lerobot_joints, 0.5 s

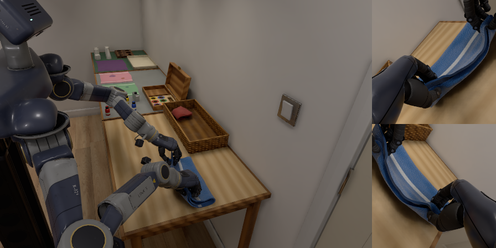R joints 73 75 -109 113 41 -38 38, 477 -206 832, 15 6 -99, 92 36 17, 5, tips 16 41 122, 21 62 126, 4 60 125, -13 56 122, -28 57 110. L joints 26 62 -96 105 21 -68 65, 479 -26 833, 15 -7 -99, -91 38 -17, 5, tips 17 -40 122, 21 -60 125, 4 -60 125, -13 -56 122, -28 -57 110. Torso joints 517. Base. Camera 212 -812 1507, 33 80 -50, 93 -36 4
{"right_j1.pos": 73.1, "right_j2.pos": 75.5, "right_j3.pos": -108.9, "right_j4.pos": 113.3, "right_j5.pos": 41.5, "right_j6.pos": -38.2, "right_j7.pos": 38.4, "right_grip.pos": 5, "right_thumb_x.pos": 16.4, "right_thumb_y.pos": 41.1, "right_thumb_z.pos": 122.4, "right_index_x.pos": 20.9, "right_index_y.pos": 61.5, "right_index_z.pos": 125.7, "right_middle_x.pos": 4.4, "right_middle_y.pos": 59.9, "right_middle_z.pos": 125.1, "right_ring_x.pos": -12.6, "right_ring_y.pos": 55.8, "right_ring_z.pos": 121.9, "right_little_x.pos": -28.0, "right_little_y.pos": 57.4, "right_little_z.pos": 109.5, "left_j1.pos": 25.8, "left_j2.pos": 62.4, "left_j3.pos": -95.7, "left_j4.pos": 104.6, "left_j5.pos": 20.7, "left_j6.pos": -67.9, "left_j7.pos": 65.0, "left_grip.pos": 5, "left_thumb_x.pos": 16.7, "left_thumb_y.pos": -40.4, "left_thumb_z.pos": 122.4, "left_index_x.pos": 20.8, "left_index_y.pos": -60.2, "left_index_z.pos": 125.4, "left_middle_x.pos": 3.8, "left_middle_y.pos": -60.4, "left_middle_z.pos": 124.8, "left_ring_x.pos": -12.5, "left_ring_y.pos": -55.8, "left_ring_z.pos": 121.6, "left_little_x.pos": -27.9, "left_little_y.pos": -57.4, "left_little_z.pos": 109.5, "t1.pos": 516.8, "forward.pos": 0.0, "left.pos": 0.0, "turn_left.pos": 0.0}

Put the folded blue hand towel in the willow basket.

{"right_j1.pos": 62.9, "right_j2.pos": 92.5, "right_j3.pos": -97.8, "right_j4.pos": 107.6, "right_j5.pos": 68.6, "right_j6.pos": -45.9, "right_j7.pos": 33.3, "right_grip.pos": 0, "right_thumb_x.pos": 17.2, "right_thumb_y.pos": 55.0, "right_thumb_z.pos": 117.4, "right_index_x.pos": 20.0, "right_index_y.pos": 49.5, "right_index_z.pos": 121.7, "right_middle_x.pos": 4.5, "right_middle_y.pos": 54.9, "right_middle_z.pos": 123.0, "right_ring_x.pos": -12.6, "right_ring_y.pos": 54.5, "right_ring_z.pos": 121.8, "right_little_x.pos": -27.9, "right_little_y.pos": 58.0, "right_little_z.pos": 109.5, "left_j1.pos": 20.5, "left_j2.pos": 74.7, "left_j3.pos": -82.0, "left_j4.pos": 98.0, "left_j5.pos": 43.4, "left_j6.pos": -75.1, "left_j7.pos": 54.1, "left_grip.pos": 0, "left_thumb_x.pos": 16.8, "left_thumb_y.pos": -53.6, "left_thumb_z.pos": 117.3, "left_index_x.pos": 20.8, "left_index_y.pos": -49.3, "left_index_z.pos": 121.5, "left_middle_x.pos": 3.8, "left_middle_y.pos": -56.1, "left_middle_z.pos": 122.9, "left_ring_x.pos": -12.5, "left_ring_y.pos": -54.9, "left_ring_z.pos": 121.4, "left_little_x.pos": -27.9, "left_little_y.pos": -56.4, "left_little_z.pos": 109.5, "t1.pos": 516.5, "forward.pos": 0.0, "left.pos": 0.1, "turn_left.pos": 0.0}
